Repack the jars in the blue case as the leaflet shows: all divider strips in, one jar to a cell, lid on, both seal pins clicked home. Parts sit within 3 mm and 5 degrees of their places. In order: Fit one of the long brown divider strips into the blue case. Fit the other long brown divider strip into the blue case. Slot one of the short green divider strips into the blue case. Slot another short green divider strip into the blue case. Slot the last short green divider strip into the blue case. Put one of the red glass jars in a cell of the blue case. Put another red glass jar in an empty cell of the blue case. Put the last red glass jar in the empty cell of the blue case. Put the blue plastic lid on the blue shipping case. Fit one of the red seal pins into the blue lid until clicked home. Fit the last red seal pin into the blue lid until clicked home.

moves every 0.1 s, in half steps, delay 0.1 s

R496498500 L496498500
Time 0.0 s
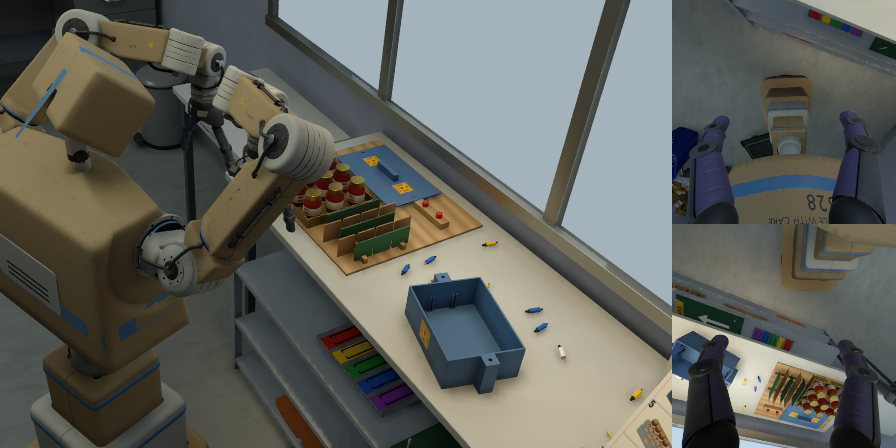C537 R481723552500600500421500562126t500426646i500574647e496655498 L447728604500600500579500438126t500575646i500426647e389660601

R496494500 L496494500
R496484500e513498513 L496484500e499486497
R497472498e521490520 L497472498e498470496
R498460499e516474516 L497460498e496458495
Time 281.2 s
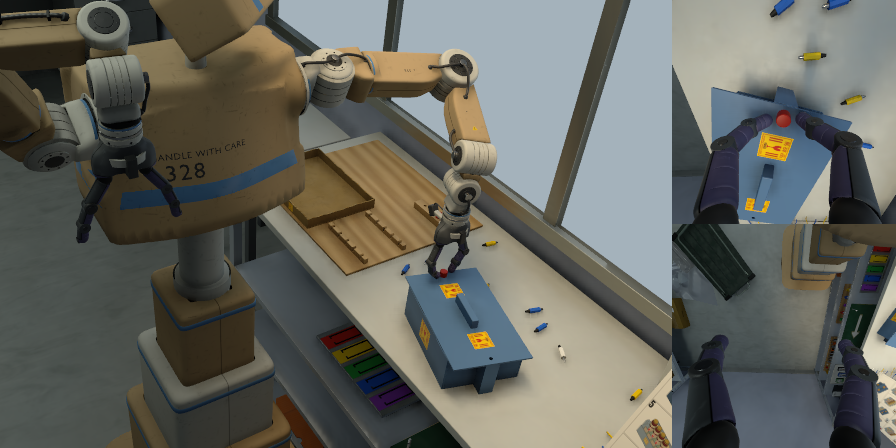C537 R436682482500600500585500553126t500426646i500574647e380615482 L585782585500600500584500554026t500522646i500479647e577680627

Lt500494500i500505500
Lt500494500i500506500
Lt500494500i500505500
Lt500495498i500507497
Lt500485492i500522489
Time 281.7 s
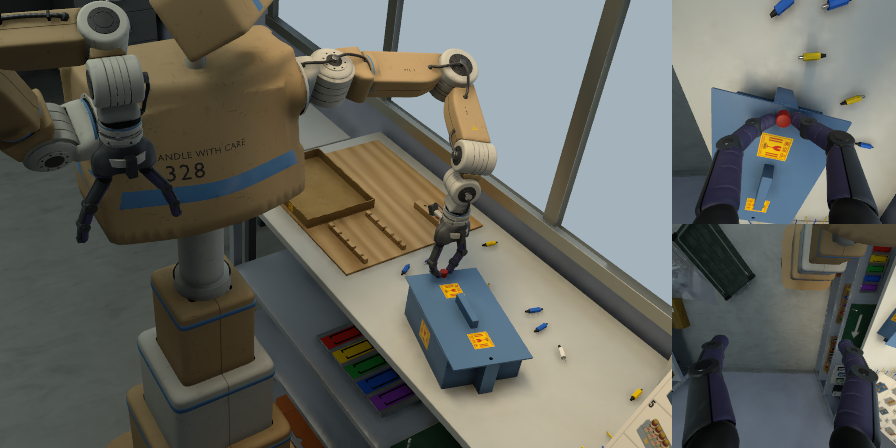C537 R436682482500600500585500553126t500426646i500574647e380615482 L585782585500600500584500554014t500515647i500484648e577680627

Lt500476486i500535479
Lt500473484i500538476
hold
Lt500474486
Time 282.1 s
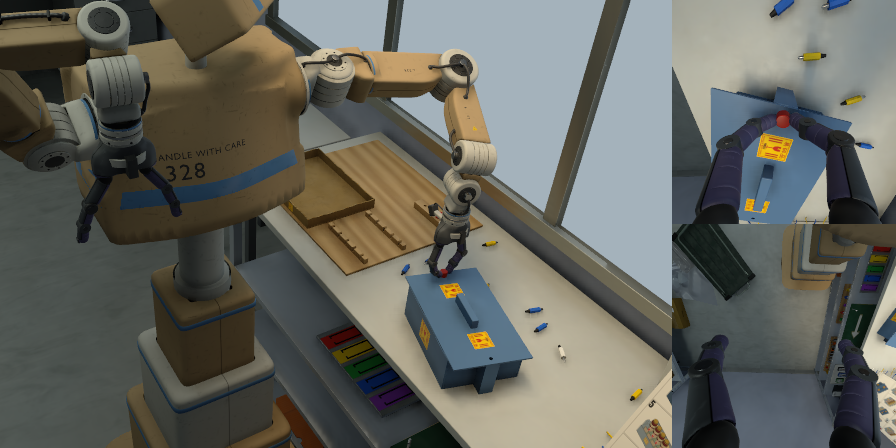C537 R436682482500600500585500553126t500426646i500574647e380615482 L585783585500600500584500554011t500513645i500485646e577680627

Li500538477
hold
hold
L498492498
L498488498
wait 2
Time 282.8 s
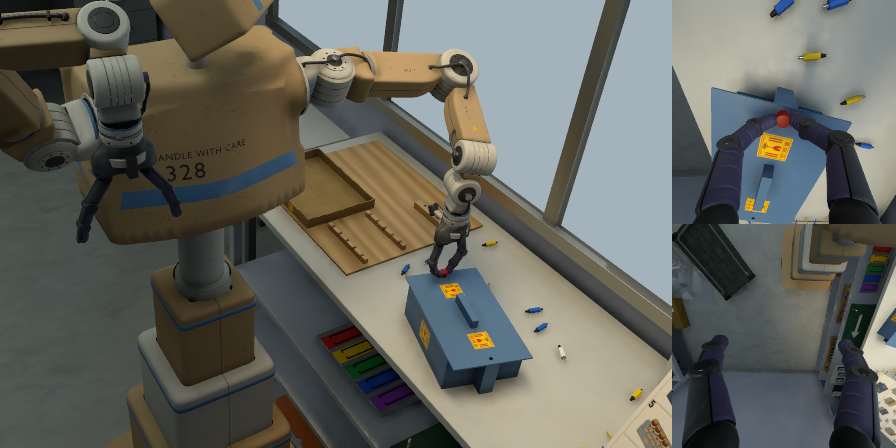C537 R436682482500600500585500553126t500426646i500574647e380615482 L585782585500600500584500554011t500513645i500485646e577680627

hold
L496502501
L496512501
L496512501
hold
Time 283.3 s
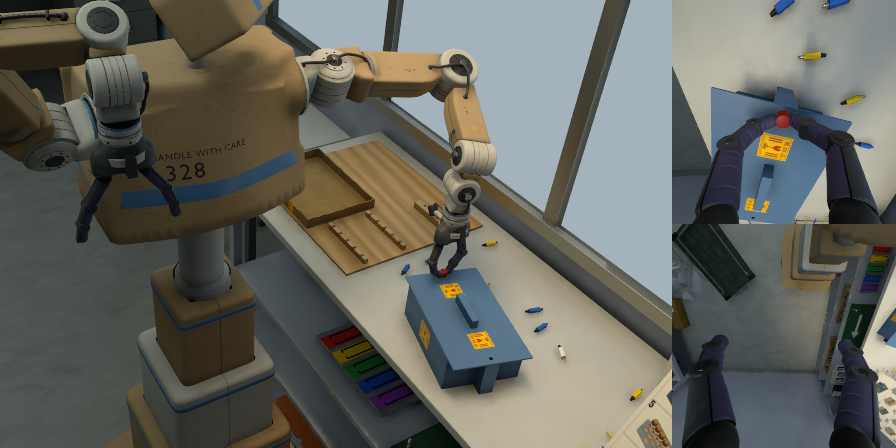C537 R435682482500600500585500553126t500426646i500574647e380615482 L585783585500600500584500554011t500513645i500485646e577680627

hold
L498500500
L498494500t500480490i500530485
L496494501t500493497i500511496
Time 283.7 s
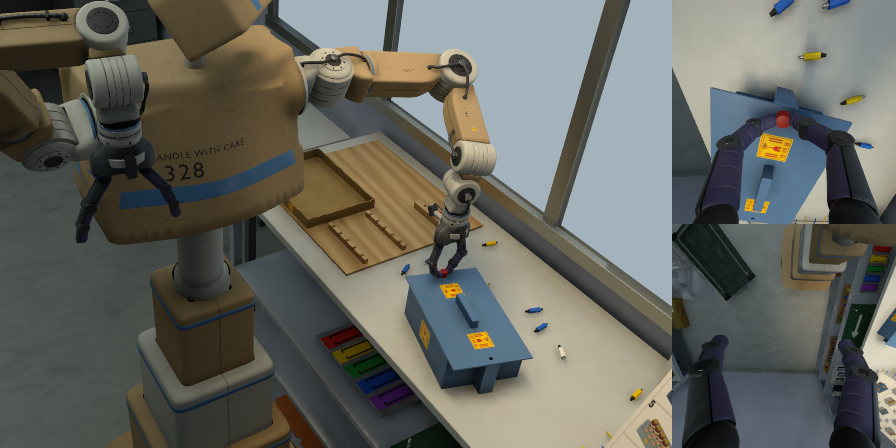C537 R436682482500600500585500553126t500426646i500574647e380615482 L585783585500600500584500554011t500513645i500485646e577680627

L496494501t500501500i500499500
Lt500503500i500497500
Lt500504500i500496500
Lt500507500i500495500
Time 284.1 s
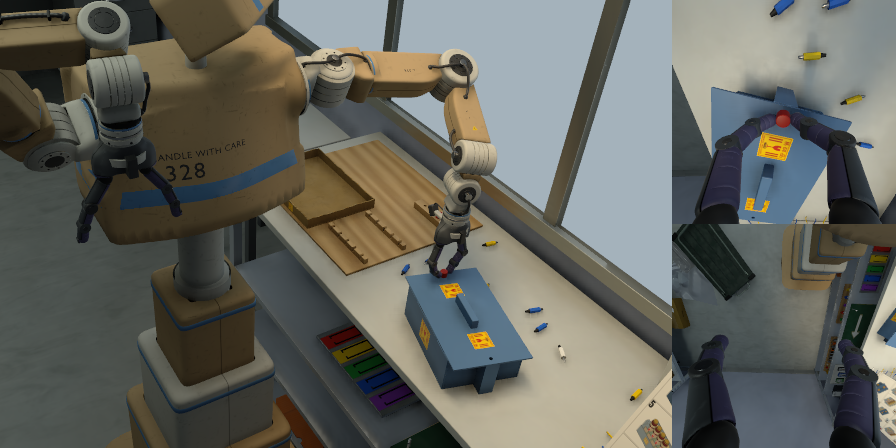C537 R436682482500600500585500553126t500426646i500574647e380615482 L585782585500600500584500554016t500515646i500483647e577680627

Li500496500
hold
L497494505
L495480526
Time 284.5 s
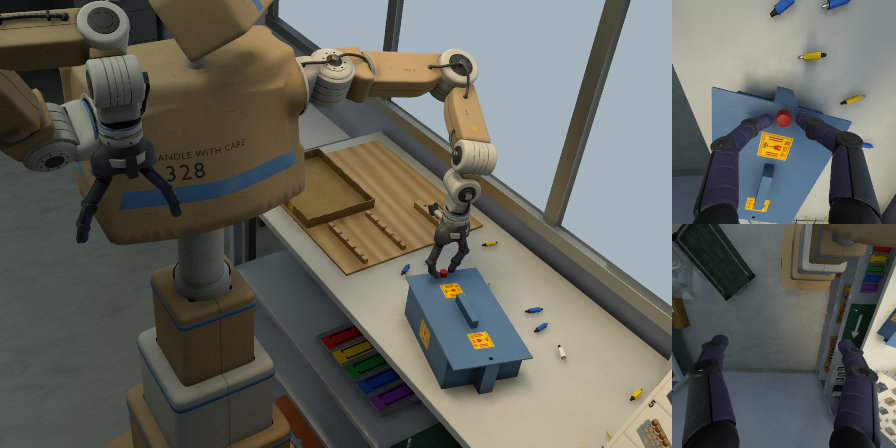C537 R436682482500600500585500553126t500426646i500574647e380615482 L585782585500600500584500554027t500522646i500479646e577680627

L495466550
L492470577
Re506500499 L490482596e457478575
L490492605
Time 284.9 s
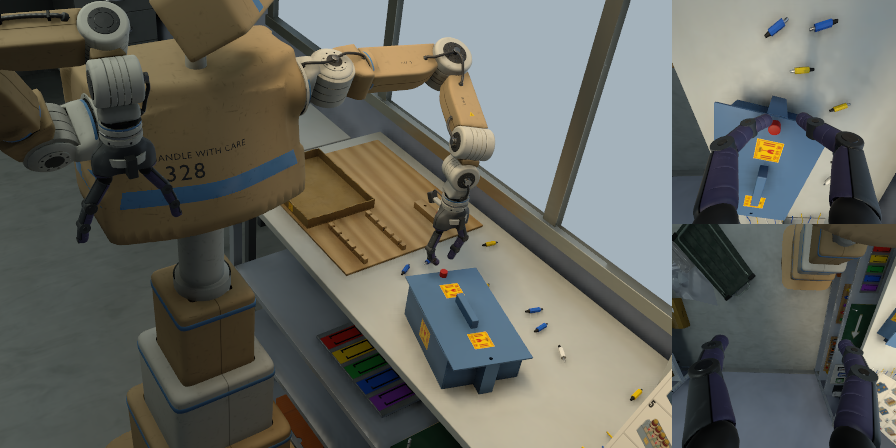C537 R436682482500600500585500553126t500426646i500574647e380615482 L584777597500600500584500554027t500522646i500478646e570675640

L490498605
L490498605
L492496604
L496496603
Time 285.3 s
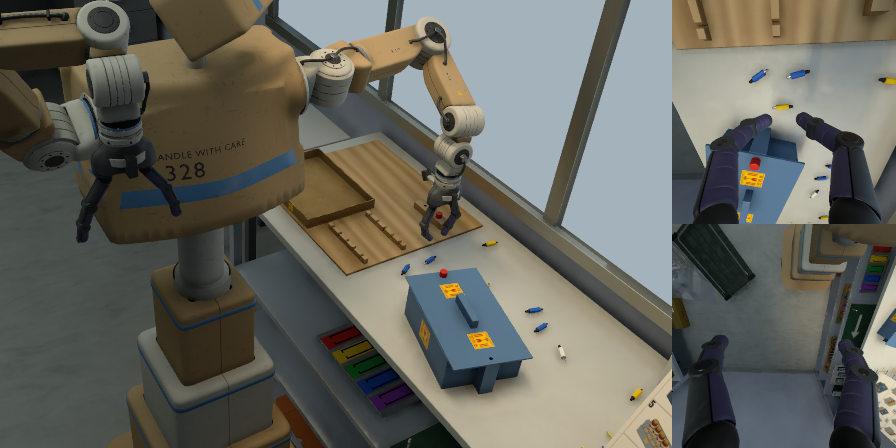C537 R436682482500600500585500553126t500426646i500574647e380615482 L582777616500600500584500554027t500522646i500478646e561671651

L500498604e453482539
L507498605500502498500
L512496602
L522496602
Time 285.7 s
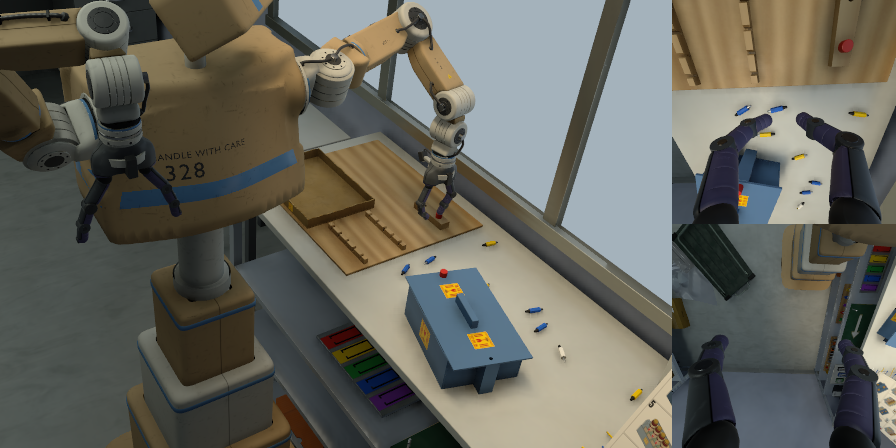C537 R436682482500600500585500553126t500426646i500574647e380615482 L583777640500600500585500553027t500522646i500478646e550666660

L531500598
L538518588
L537536576
L525548550
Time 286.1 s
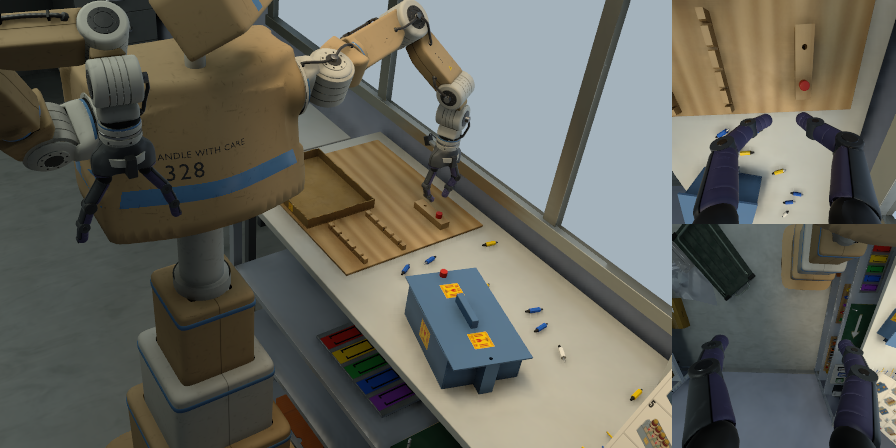C537 R436682482500600500585500553126t500426646i500574647e380616482 L590780660500600499585500553027t500522646i500478646e553669658

L512550526e525546482
L502530508
L498510502
hold
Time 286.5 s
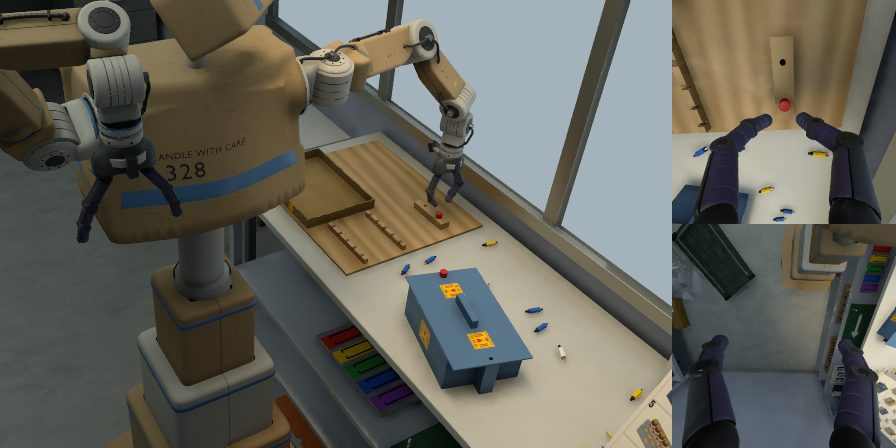C537 R436682482500600500585500553126t500426646i500574647e380616482 L593789665500600500585500553027t500522646i500478646e556675656

hold
hold
hold
L498506498
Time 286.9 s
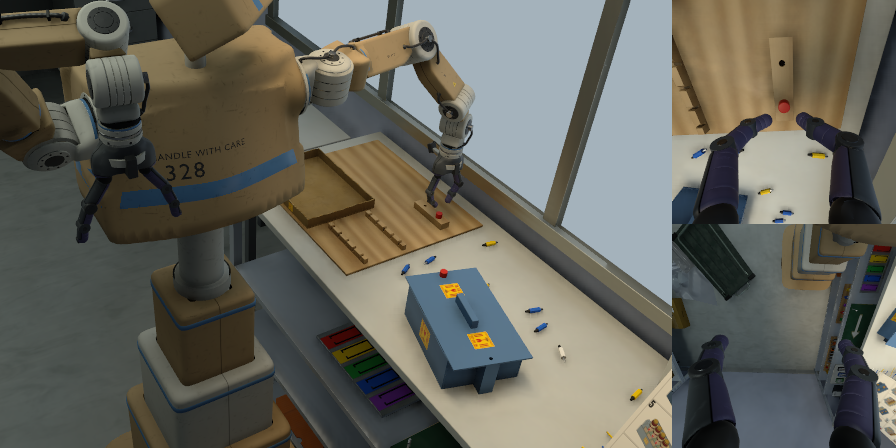C537 R436682482500600500585500553126t500426646i500574647e380615482 L593789665500600500585500553027t500522646i500478646e556675656

L498514498
L516512509503500495500e498532500
L520508518505498493500e471562519
L494522501500500502500e459588517
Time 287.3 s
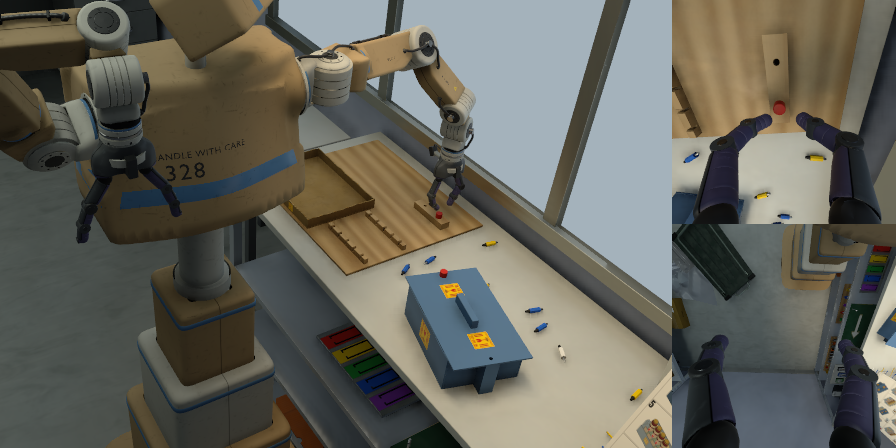C537 R436682482500600500585500553126t500426646i500574647e380616482 L596791667503600502584496554027t500522646i500478646e555682657

L475536489497500507500e474588502
L483534489e485570489
L493518495498500502500e497542486
L497504497
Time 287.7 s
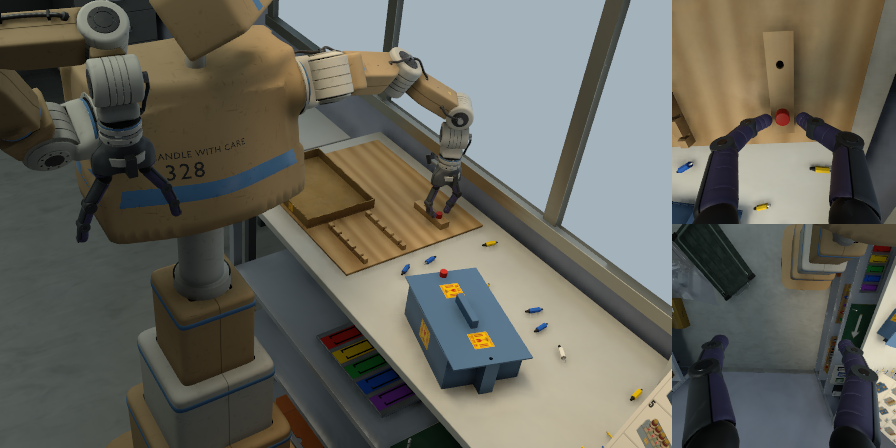C537 R436682482500600500585500553126t500426646i500574647e380616482 L593798665500600500584500554027t500522646i500478646e550694657

hold
Lt500495500i500505500
hold
hold
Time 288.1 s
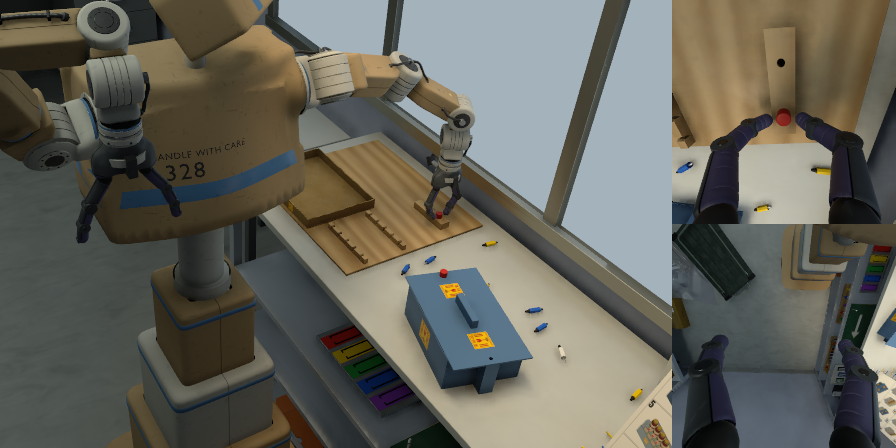C537 R436682482500600500585500553126t500426646i500574647e380615482 L593798665500600500585501553021t500519646i500481647e551696656

Lt500495500i500505500
Lt500496500i500505500
Lt500496500i500505500
Lt500497499i500506498
Lt500490495i500516492
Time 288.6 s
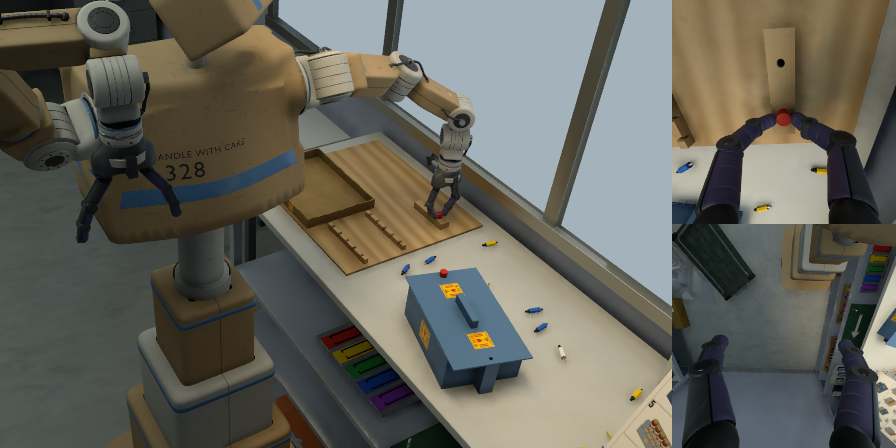C537 R436682482500600500585500553126t500426646i500574647e380615482 L593798665500600500585501553015t500516646i500484647e551696656

Lt500483491i500526486
Lt500481491i500527486
hold
L496496501
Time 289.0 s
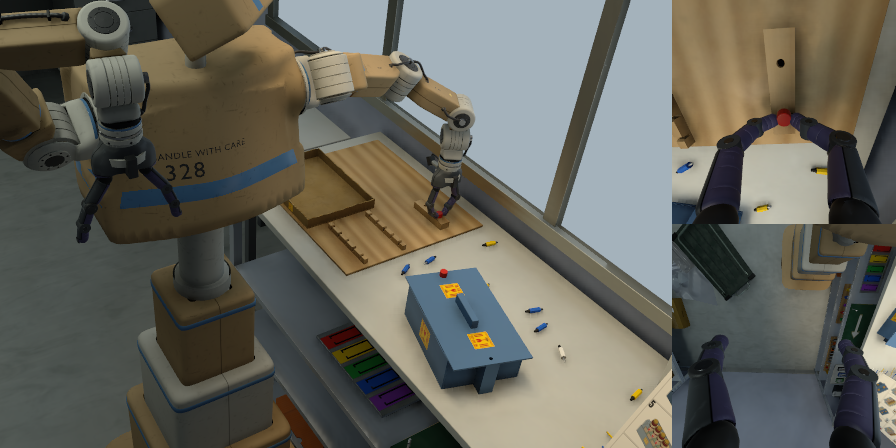C537 R436682482500600500585500553126t500426646i500574647e380615482 L593798665500600500585501553011t500514645i500486646e551696656

hold
hold
L496492501
L496464501
L496430499
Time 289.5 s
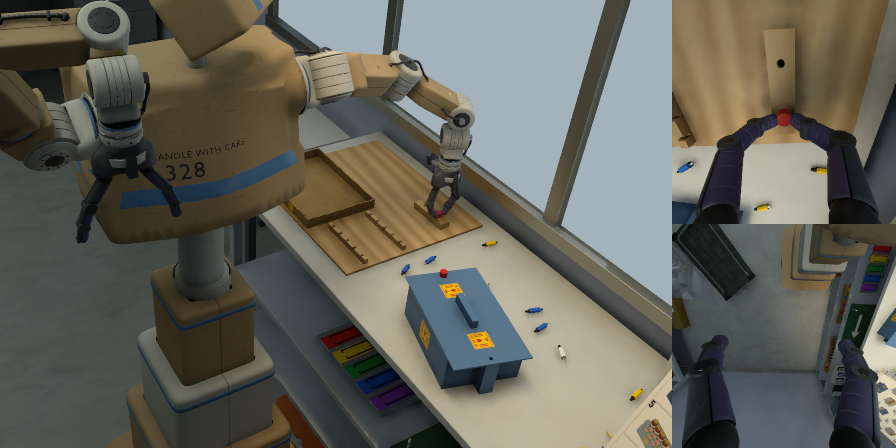C537 R436682482500600500585500553126t500426646i500574647e380615482 L593796665500600500584500554011t500514645i500486646e550695657

L494402493
L491392486
L484398465e477440526
L477414442e481442518
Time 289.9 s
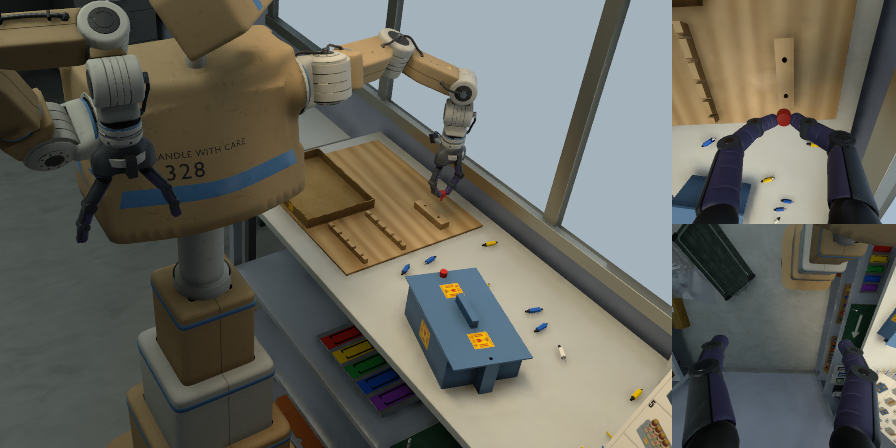C537 R435682482500600500585500553126t500426646i500574647e380616482 L592776662500600500584500554011t500514645i500486646e544682664

L468442419e492446510
L461472404e502456502
L457490395e511476494
L454496391e516496490
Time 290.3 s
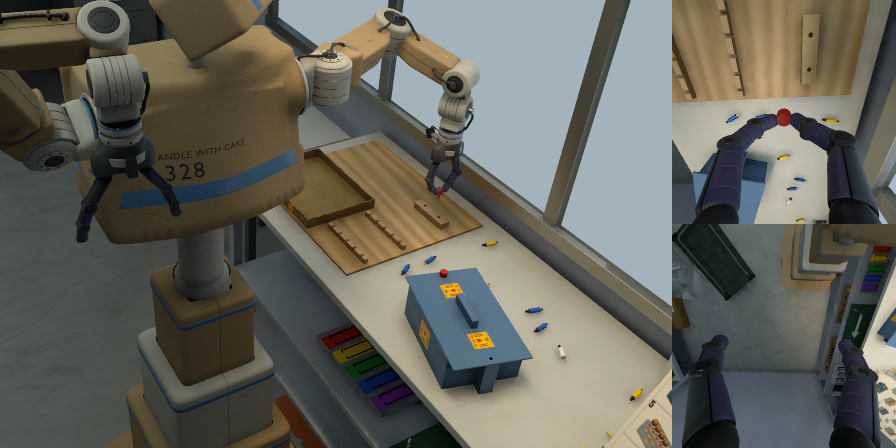C537 R435682482500600500585500553126t500426646i500574647e380616482 L586768646500600501585499553011t500514645i500486646e543674665

L457496395e529494483
L459498394e543492472
L460498392e555498461
L466498389e563510451
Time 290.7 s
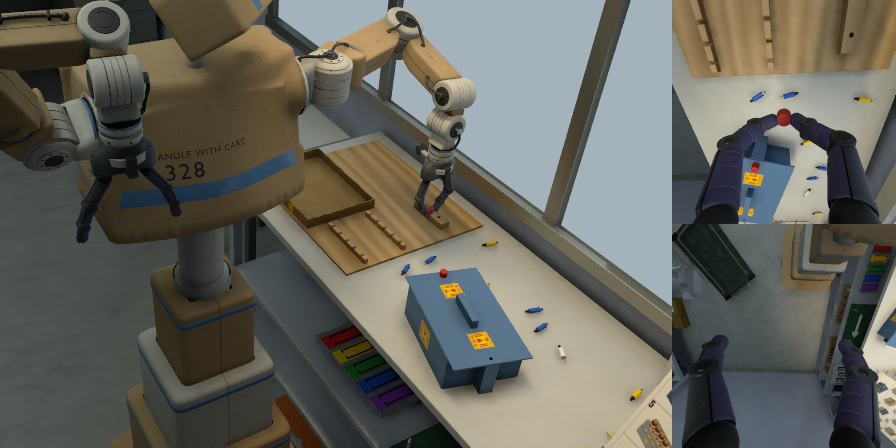C537 R436682482500600500585500553126t500426646i500574647e380616482 L577768621500600500585500553011t500514645i500486646e552673659

L474496391e571514440
L480496390
L488496390
L496496388
